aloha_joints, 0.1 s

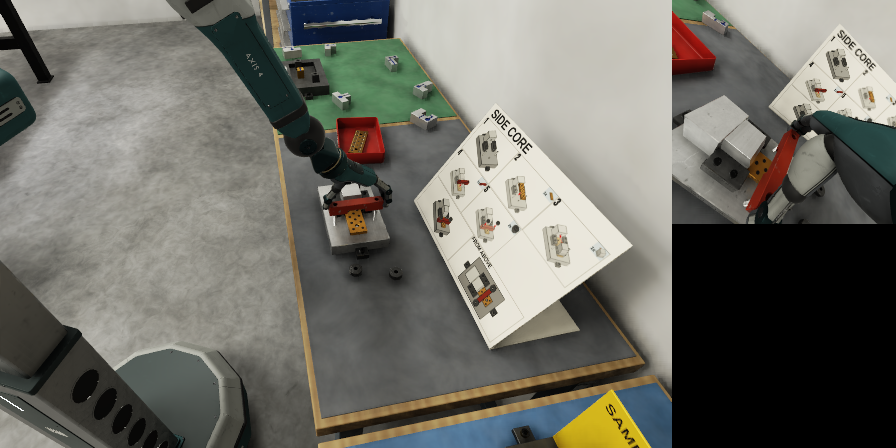R joints 61 77 78 -11 4, 380 -546 89, 3 4 -100, 43 -90 -3, 96, tips 16 -20 118, 21 114 118, 4 114 121. Torso joints 936. Base. Camera -272 -675 710, 67 18 -72, 26 -97 0
[1.068, 1.349, 1.357, -0.187, 0.071, 1.00, 0.016, -0.020, 0.118, 0.021, 0.114, 0.118, 0.004, 0.114, 0.121, 0.936, 0.000, 0.000, 0.000]

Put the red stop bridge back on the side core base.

[1.068, 1.365, 1.345, -0.196, 0.070, 1.00, 0.015, 0.008, 0.124, 0.021, 0.097, 0.123, 0.004, 0.099, 0.124, 0.937, 0.000, 0.000, 0.000]
